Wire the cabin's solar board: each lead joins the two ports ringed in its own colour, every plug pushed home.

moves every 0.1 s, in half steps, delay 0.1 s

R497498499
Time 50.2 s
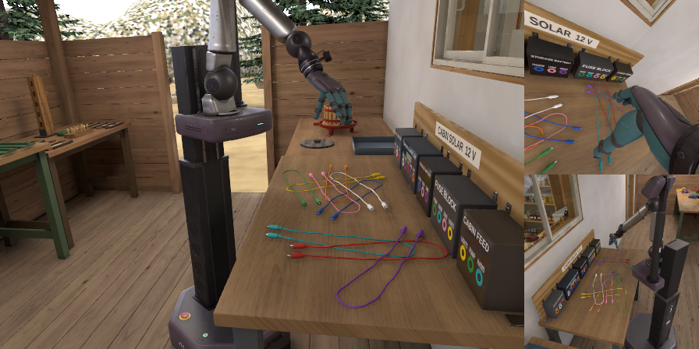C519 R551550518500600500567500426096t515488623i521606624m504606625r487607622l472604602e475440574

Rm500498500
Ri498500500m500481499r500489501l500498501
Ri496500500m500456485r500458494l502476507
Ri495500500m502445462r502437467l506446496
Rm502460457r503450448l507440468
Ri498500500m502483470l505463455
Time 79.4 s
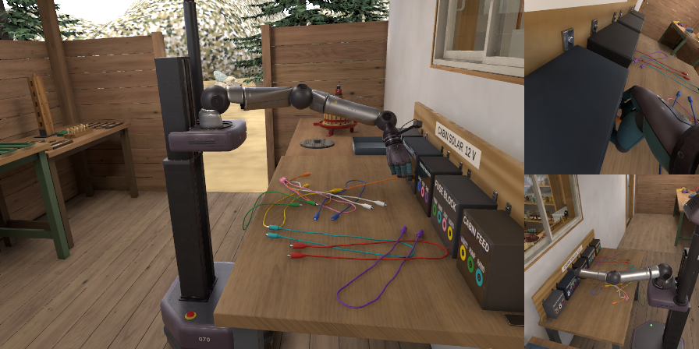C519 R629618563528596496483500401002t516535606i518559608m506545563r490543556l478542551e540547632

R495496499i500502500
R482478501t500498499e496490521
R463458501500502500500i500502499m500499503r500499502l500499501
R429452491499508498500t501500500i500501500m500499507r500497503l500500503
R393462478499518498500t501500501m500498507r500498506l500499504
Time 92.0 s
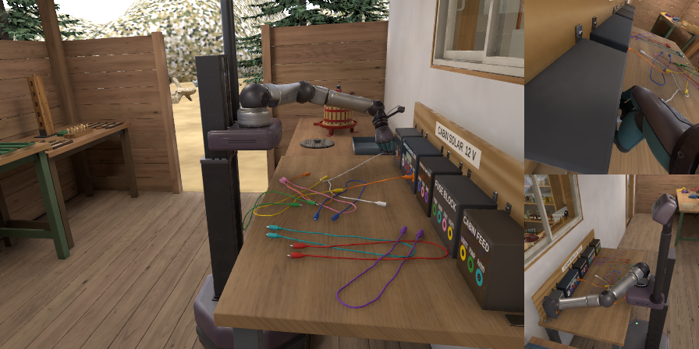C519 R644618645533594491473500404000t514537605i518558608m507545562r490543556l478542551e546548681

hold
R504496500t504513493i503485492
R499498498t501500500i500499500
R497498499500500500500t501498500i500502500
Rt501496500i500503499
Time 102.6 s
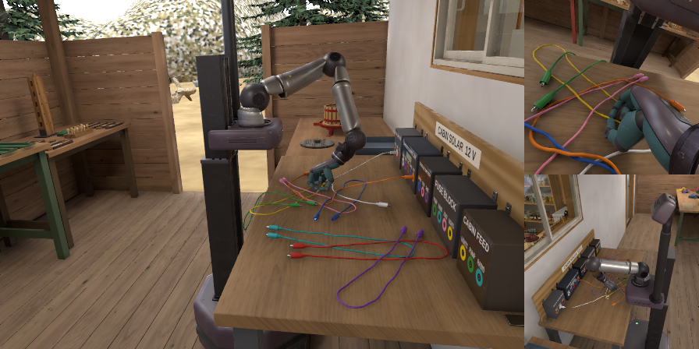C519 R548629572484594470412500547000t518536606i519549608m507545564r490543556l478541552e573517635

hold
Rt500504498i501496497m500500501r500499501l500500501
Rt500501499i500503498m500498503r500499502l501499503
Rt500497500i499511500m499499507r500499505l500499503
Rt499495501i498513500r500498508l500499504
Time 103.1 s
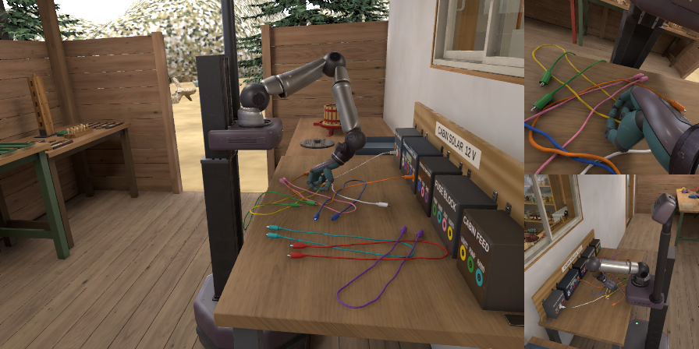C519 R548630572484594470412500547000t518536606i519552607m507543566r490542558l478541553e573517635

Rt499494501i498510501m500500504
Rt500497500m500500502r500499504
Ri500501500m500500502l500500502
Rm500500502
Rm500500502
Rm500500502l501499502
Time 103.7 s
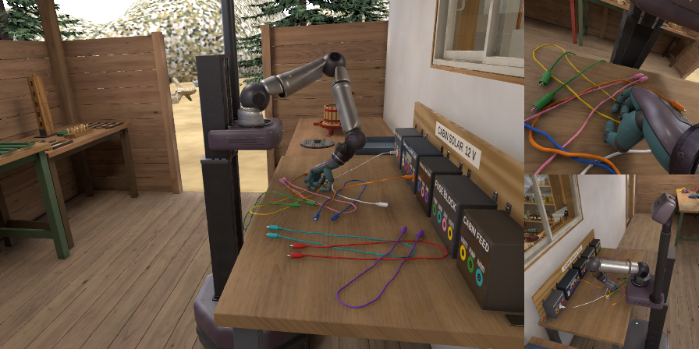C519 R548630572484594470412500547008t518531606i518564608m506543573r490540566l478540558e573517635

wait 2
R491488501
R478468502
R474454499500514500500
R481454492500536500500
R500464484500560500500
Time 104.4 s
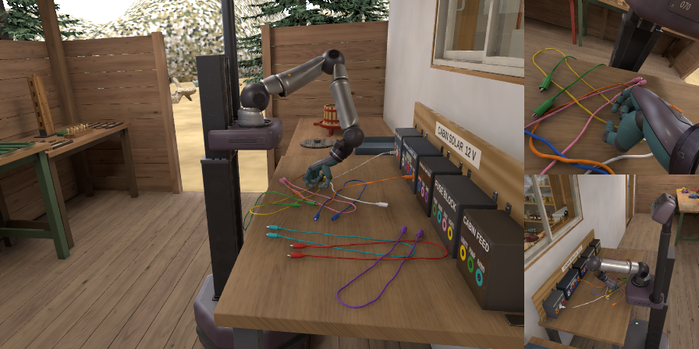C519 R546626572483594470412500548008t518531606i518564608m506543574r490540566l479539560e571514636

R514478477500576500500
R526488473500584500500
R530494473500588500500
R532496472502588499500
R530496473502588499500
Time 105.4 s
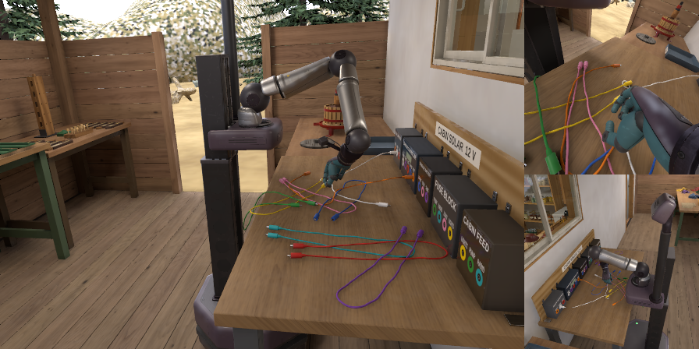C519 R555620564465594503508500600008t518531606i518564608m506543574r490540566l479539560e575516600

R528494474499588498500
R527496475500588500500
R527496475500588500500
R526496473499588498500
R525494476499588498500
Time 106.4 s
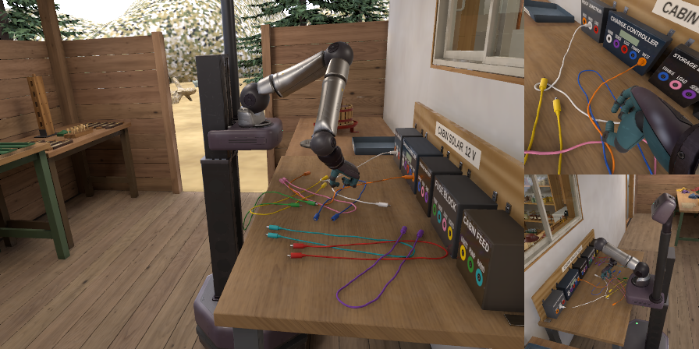C519 R567619554492594534597500522008t518531606i518564608m506543574r490540566l479539560e567508583

R524496478500588500500
R524494481500588500500
R524494481500588500500
R524494481497588499500
R524496481497588499500e499472564
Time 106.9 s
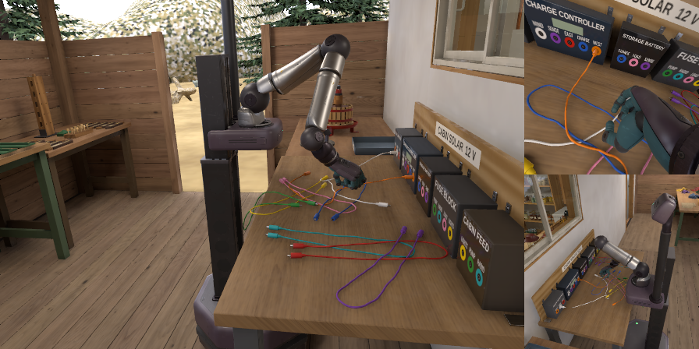C519 R573618549513594532592501460008t518531606i518564608m506543574r490540566l479539560e566502588

R525496483498588501500e500476574
R525494483500588500500e503480582
R526494482500588500500e502484590
R526494482498588501500
R529496482498588501500
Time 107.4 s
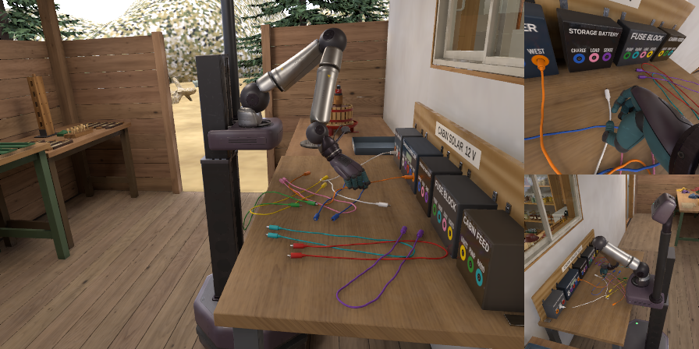C519 R579617545529594518550500414008t518531606i518564608m506543574r490540566l479539560e566497603

R530496484498588501500
R530496484500588500500
R533496485500588500500
R533498485500586500500
R534504487498584501500
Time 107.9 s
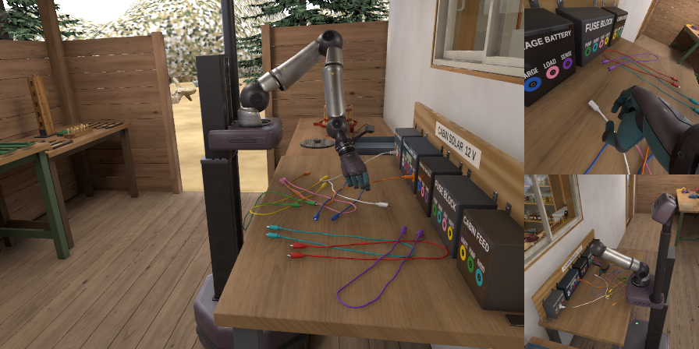C519 R585616540534594497489501401008t518531606i518564608m506543574r490540566l479539560e567498622

R531520489498574501500
R523542491498556501500e530590538
R513548494500534500500
R504534495
R499516498500506500500
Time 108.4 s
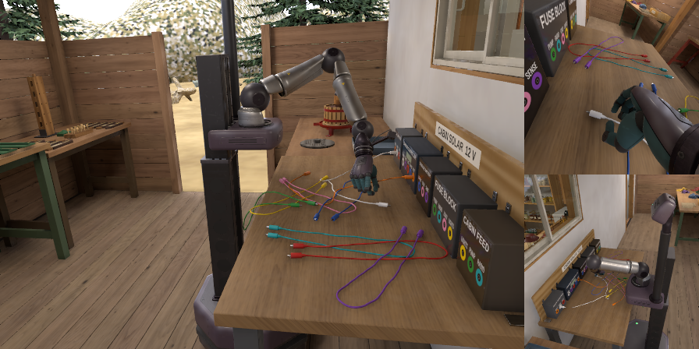C519 R591621537528594481445500417008t518530606i518564608m506543574r490540566l479539560e572515635

hold
hold
hold
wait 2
R507504489500494500500t500498500i500502500
R515512479500486500500
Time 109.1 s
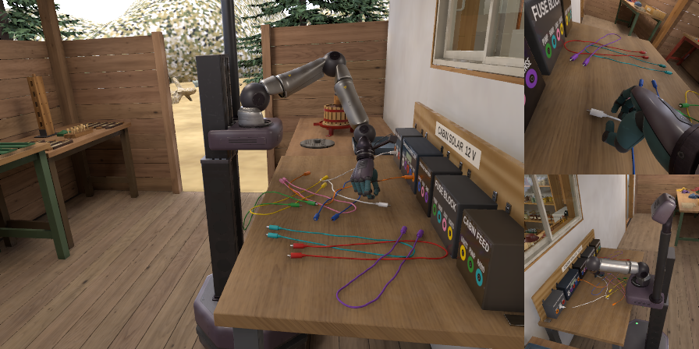C519 R591623537528594480442500418008t518530606i518564608m506543574r490540566l479539560e573517635

R522520470499480498500
R524526469501478497500
R519532477502482499500
R510534485500488500500
R505524492
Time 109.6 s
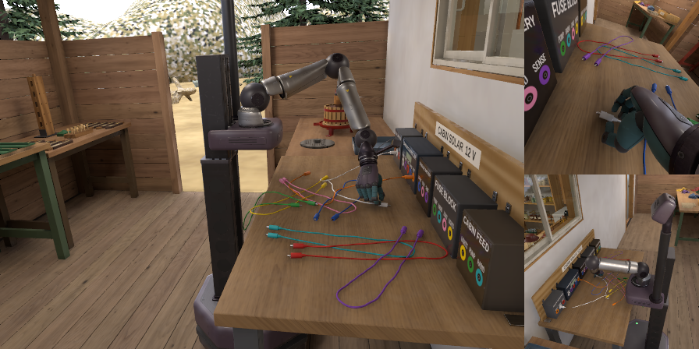C519 R595628532530594484452500412011t518529606i518565608m506543574r490540566l479539560e575519628

R499514498
hold
hold
Rt500504501i500495500
hold
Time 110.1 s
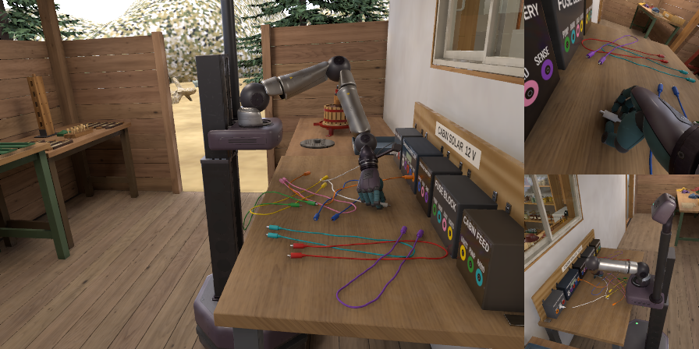C519 R596630531531594484455500411010t518529606i518565608m506543574r490540566l479539560e576521627

hold
Rt499503500i500495500
hold
Rt499502500i500496500
Ri500498499
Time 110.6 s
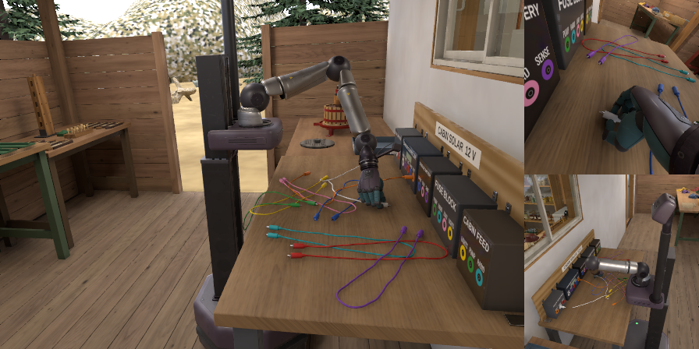C519 R596630531531594484455500411003t518532606i518559607m506543574r490540566l479539560e576521627

Rt500507497i501493497m500500498r500501498l500500498
Rt501513493i502488493m500500497r500500497
R497504499t501513493i503488493m500500497l501500497
R497500499t501514493i503487493m500500497r500500497
R498476501t501513494m500500497r500500497l501501497
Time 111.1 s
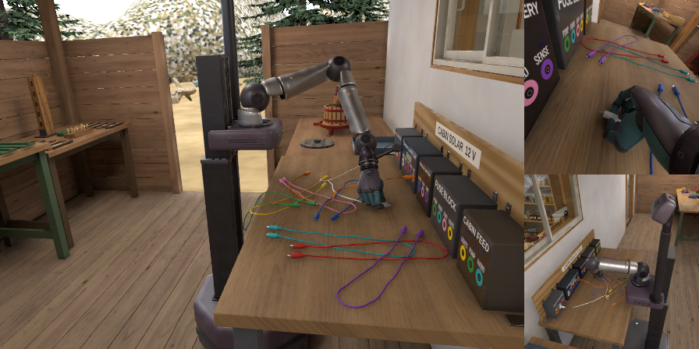C519 R596630531530594484455500411001t518535604i523557606m506543571r490540563l479539557e576522627

R498450504i498487493m500500497r500500497
R500418516500498500500t502512494i502488494m500500497r500500497l500500498
R503400533500496500500t501507497i501493497m500500497r500500497l500500498
R510396567500492500500t501505498i497494498m500500497l500500498
R516402600500490500500t502505497i495494497m500500497r499501498l500501498
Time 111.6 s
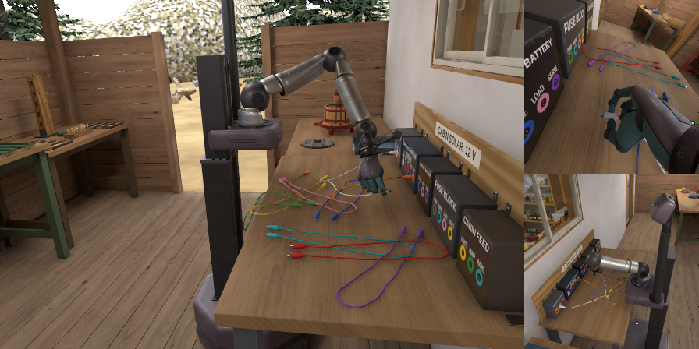C519 R596618535531594485456500410001t517535606i522557608m506543566r491540559l479540553e572512630

R519410629500488500500t503507497i500492496m500501498
R521420644500486500500t502509496i502491495l500501499
R522436653502484499500t501510495i502490494m500501499r500501499l500501499e408454607
R523452659502484499500t501512494i502488493m500501499e406468601
R525476662500484500500t502513493i503487492r500502499e413486596
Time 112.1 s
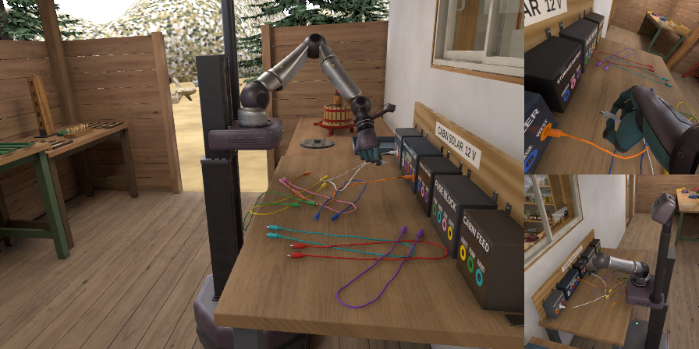C519 R601601562532594488465500406001t518534606i518557608m506544563r490541557l478541551e556499651

R523498663500482500500t502514492i503487491e422506591
R525522662500482500500t502515492i503485491
R526542659500482500500t502514494i503487493
R528556651500484500500t501509497i502491496r500501499
R534560638502486499500t501507498i502493497
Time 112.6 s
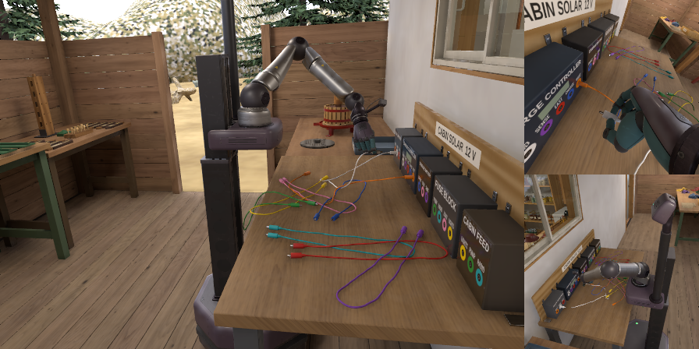C519 R607603596533594491477499403001t519535606i518557608m506545563r490543556l478542551e541501671

R540556602503490501500
R545548564503492501500t501507497i501492496
R536532529t501508496i500491495
R522516513i500492495
hold
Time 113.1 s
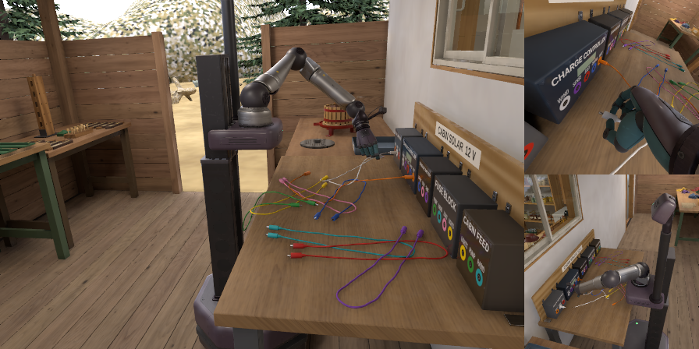C519 R616613613533594494483500401002t518534606i518557608m506545563r490544555l478542551e539511678

hold
hold
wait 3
R500498496
hold
hold
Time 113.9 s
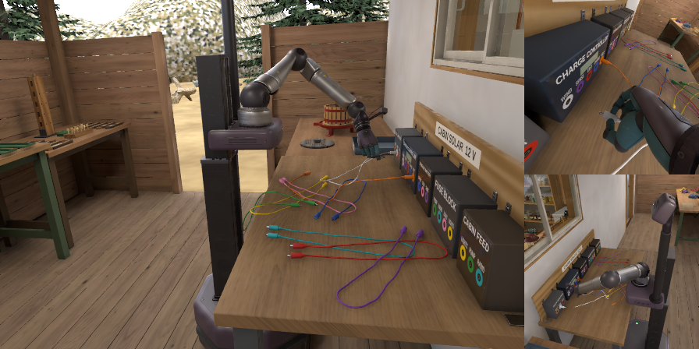C519 R617613614534594494483500401002t518534606i518557608m506545563r490544555l478542551e540512678

hold
R497498499
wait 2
R520498495500502500500
R542500489
R565502484499502503500
R572508484499502503500
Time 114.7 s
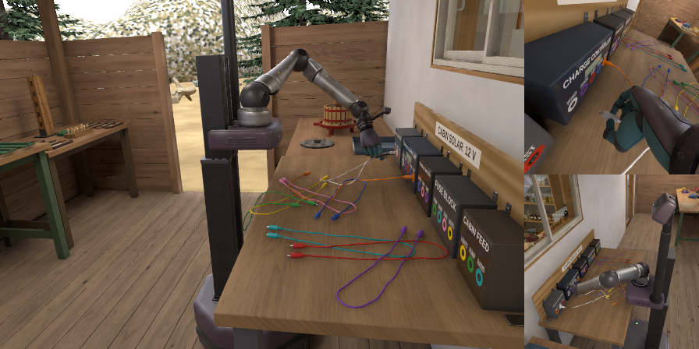C519 R621613613533594494482500402002t518534606i518557608m506545563r490544555l478542551e542513677

R564518487501502502500
R550526491
R533524492
R520514495
R516504495
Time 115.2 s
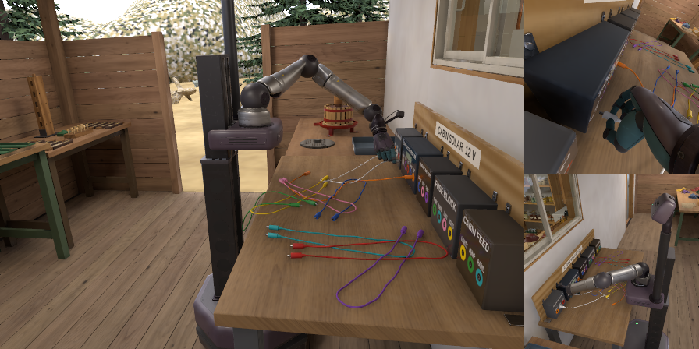C519 R632617610532595494481500402002t518534606i518557608m506545563r490544555l478542551e551519672

R514498496
R512498497
R506498499
Rt502509496i502491495
Rt502510496i502489494
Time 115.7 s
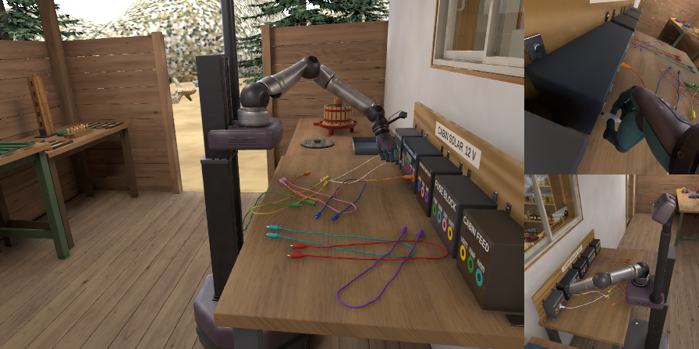C519 R634618610532595494481500402002t518534606i518557608m506545563r490544555l478542551e553521671

Rt503512495i503488493
Rt503513494i503487492
R506498499t504520488i503480485m500500501r500499501
R511496503t505525483i501475479
R513496499t506526482
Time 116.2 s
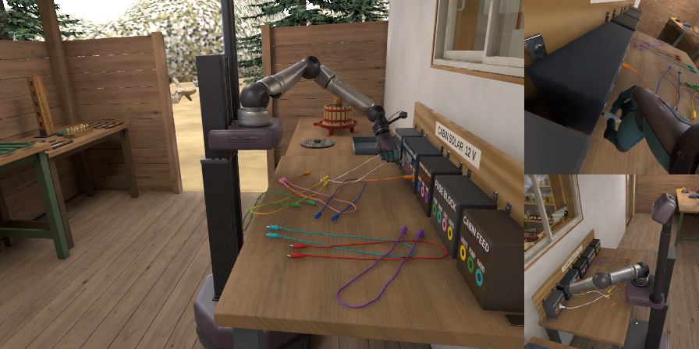C519 R635618610532595494481500402001t517535606i518557608m506545563r490543556l478542551e553521671

R521496499m500500499
R523496500
R523496503t506525483r499501499
R521496504t505525483i506475481
hold
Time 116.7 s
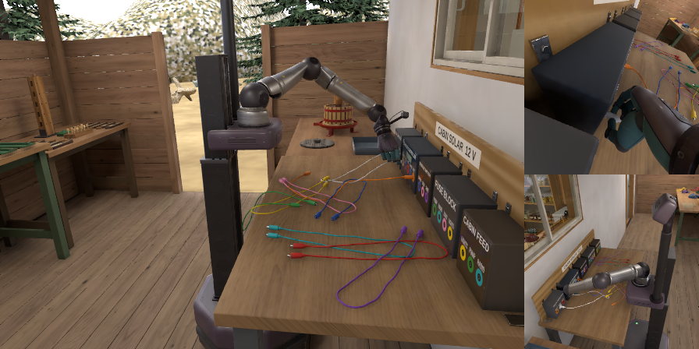C519 R636618610532595494481500402000t516536605i518558608m506545562r490543556l478542551e554522670

hold
hold
R504496500t504519488i505479487
R499498498t501507496i501492496
R498498497t500499500i500501500
Rt500497501i500503500
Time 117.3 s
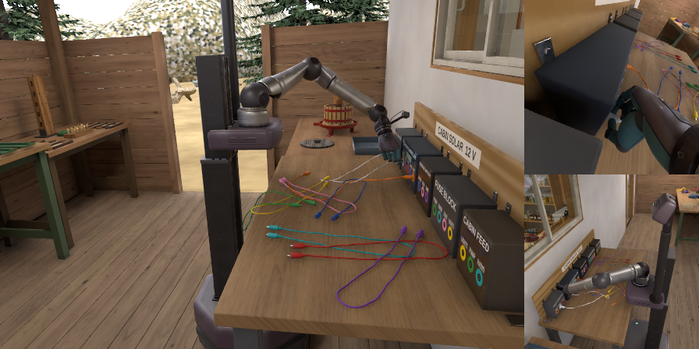C519 R637618610532594494481500402001t516536606i518558608m506545562r489543556l478542551e554522670

Rt500496501i499504500
R496496498
R484480500t500498499
R469460495500498500500t501500499m500499504r500498504l500499503
R454454462500490500500m500499506r500499503
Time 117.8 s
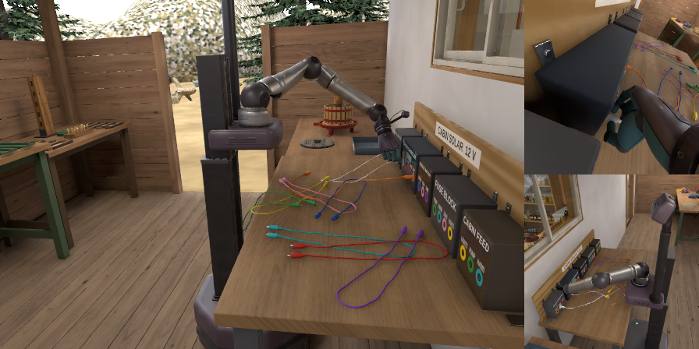C519 R636616610532594494481500402007t515531606i518563608m506545563r489543556l478542551e554521670

R446460423500478500500t502500500i500500499m500500507r500498507l501498506
R446478379500468500500t501499501m500500506r500500504
R447492354500460500500m500500505r500500504l500500503
R451500341500458500500m500499503r500500502l500500502
R450502336499456498500m500500502r500500502
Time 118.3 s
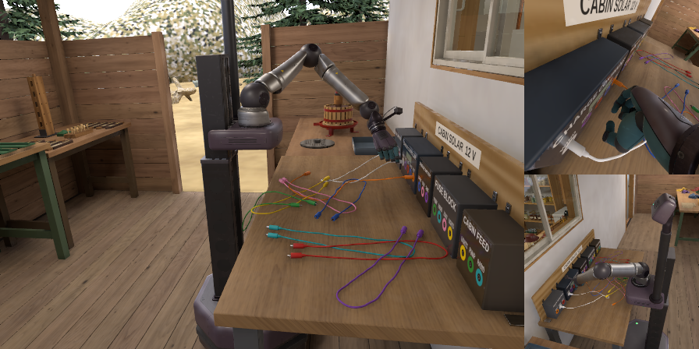C519 R626611591533595500500500400008t517531606i518563608m506544572r490541563l478540558e553508664

R450504336499456498500
R450504336499456498500m500500501r500499501l501500501
R451504338499456498500r500499501e528446278
R453504337501456497500e506456265
R453502337501454497500r500500501e481468259
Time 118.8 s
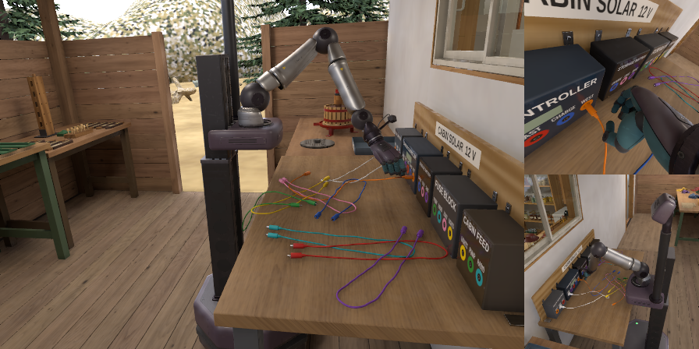C519 R616612558531595510531500405007t517531606i518563608m506543574r490540565l479539559e563495628

R452502335501454497500e455480259
R451502333501456497500e430494264
R453504332502456499500e414510279
R453502332502456499500e410528304
R452502331499456498500e426548339
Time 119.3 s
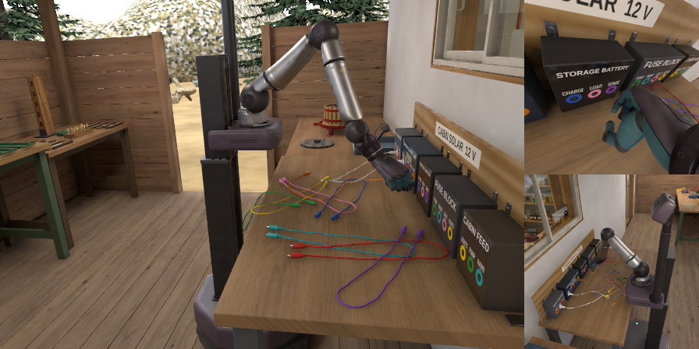C519 R607614525527594520560500420007t517531606i518563608m506543574r490541566l479539559e554491580

R450504332499456498500
R448508335500456500500
R450518343501458502500
R451528357501462502500
R462544394501470502500
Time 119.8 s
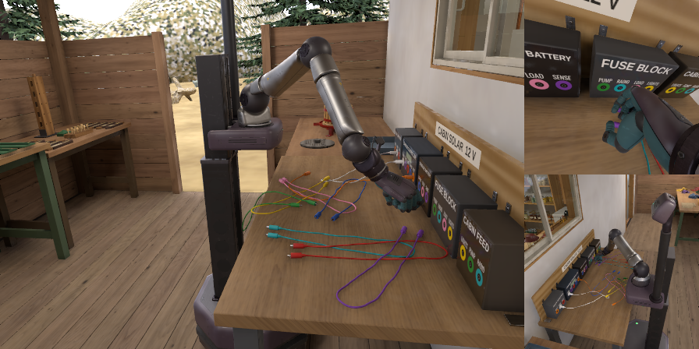C519 R598615491520594528582500442007t517531606i518563608m506543574r490541566l479539559e543505552

R475552431500480500500
R488540468
R496522489
hold
hold
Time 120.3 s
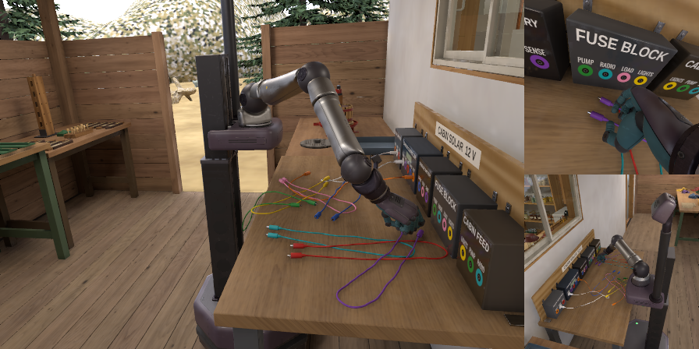C519 R593623479516594531588500452007t517531606i518563608m506543574r490541566l479539559e540523542

hold
hold
hold
hold
R500496504
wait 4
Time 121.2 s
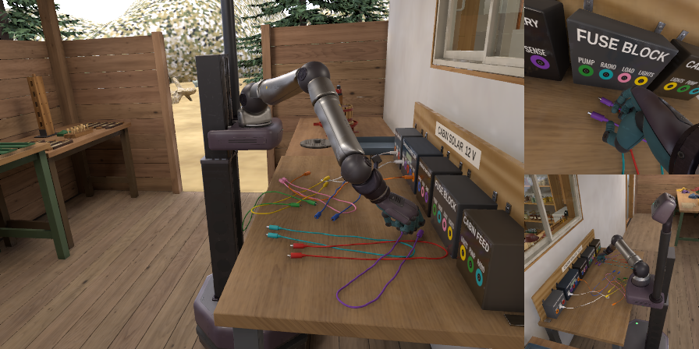C519 R594623479517594530588500452007t517531606i518563608m506543574r490541566l479539559e540523542

R504506514t500498500i499503500
R509516527500498500500
R512526535i500502500
R512530532
R508530521
R506526510
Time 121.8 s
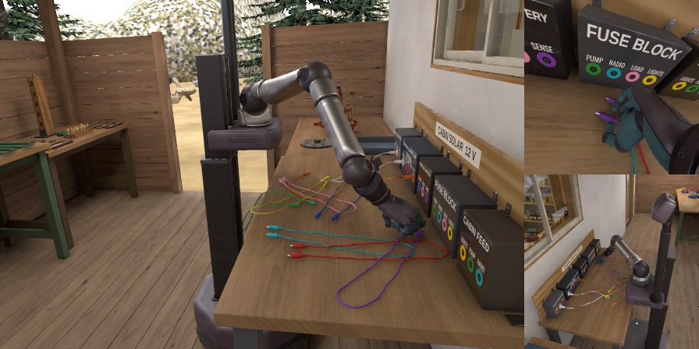C519 R596627484516594531588500453011t517529606i518566608m506543574r490541566l479539559e542523543

R502518503
hold
hold
hold
Rt500505500i500495500
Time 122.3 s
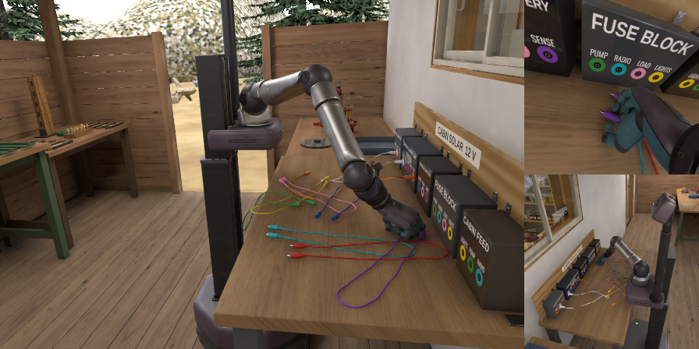C519 R596630485516594531588500453011t518529606i518565607m506543574r490541566l479539559e543525542

R499504503
hold
Ri501496501
Ri500496501
Rt499498501i500496501
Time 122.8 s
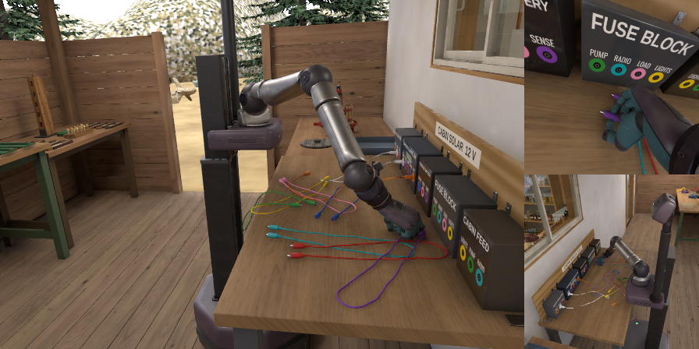C519 R597630484516594530588500453003t518533606i518560608m506543574r490541566l479539559e543525542

Rt500503498i501496498m500500499r500500499l500500499
Rt501509495i502492494m500500497r500500497l500500497
Rt502514492i503488492
Rt501513494m500500497r500500497l501501497
R499488503t501513495i500487494m500500497r500500497l501501498
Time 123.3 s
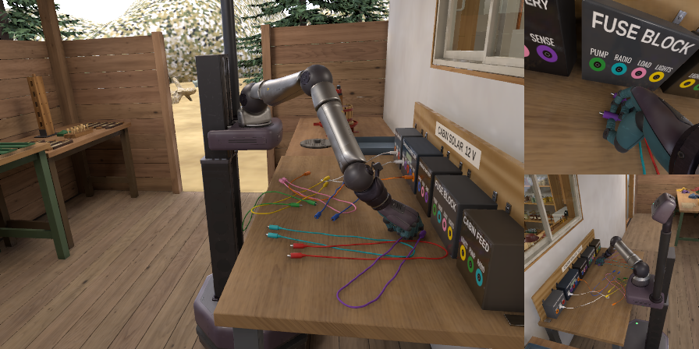C519 R596631485516594530588500453000t518535604i524557606m506543571r490540563l478539557e543525542

R499464503m500500497l501501498
R499436510t503513494m500500497r500500497l500500498e495446515
R502408522t503509495i502491495m500500497l500500498
R502400550500504500500t502505498i501495498m500500497r500501497l500500498
R506402583501508502500m500500497r500501497l500501498
